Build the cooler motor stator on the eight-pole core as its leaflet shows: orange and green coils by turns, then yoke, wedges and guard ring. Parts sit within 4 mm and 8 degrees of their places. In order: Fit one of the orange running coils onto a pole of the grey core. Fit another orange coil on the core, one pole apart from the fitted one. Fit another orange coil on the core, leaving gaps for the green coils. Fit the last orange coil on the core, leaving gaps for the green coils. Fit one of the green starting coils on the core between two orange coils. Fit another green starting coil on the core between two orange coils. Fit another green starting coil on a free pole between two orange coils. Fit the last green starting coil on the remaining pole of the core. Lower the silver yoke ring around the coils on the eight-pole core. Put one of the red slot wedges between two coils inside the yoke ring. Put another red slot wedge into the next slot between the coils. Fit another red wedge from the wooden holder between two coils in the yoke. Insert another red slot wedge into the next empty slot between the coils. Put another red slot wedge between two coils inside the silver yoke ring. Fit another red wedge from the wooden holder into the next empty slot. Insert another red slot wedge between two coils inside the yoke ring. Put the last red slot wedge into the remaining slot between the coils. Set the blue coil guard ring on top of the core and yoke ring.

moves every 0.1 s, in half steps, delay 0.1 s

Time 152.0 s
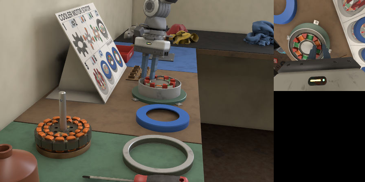C520 R511582511493599487414501551021e570460480

hold
R501490498
R501480498
R501466489
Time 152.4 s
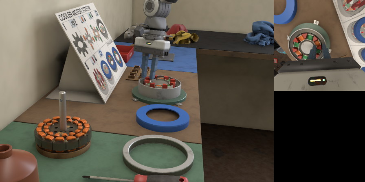C520 R511581511493599487414501551021e570459479

R504462480500502500537
R504472468503514499500
R508490456504530497500
R510502432505546496500
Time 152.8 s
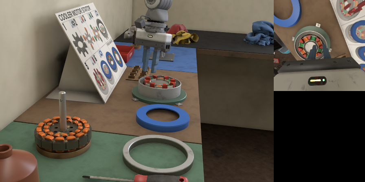C520 R511575506493599489418500557030e573454474

R514504407505556496500
R516504390506562494500
R517506384504564493500
R517508384504566493500
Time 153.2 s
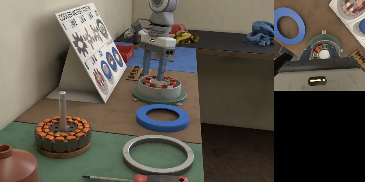C520 R514576488493600495445500584058e574448462

R518508383502564492500
R518506391502560492500
R516506404499556493500
R511506429498544495500
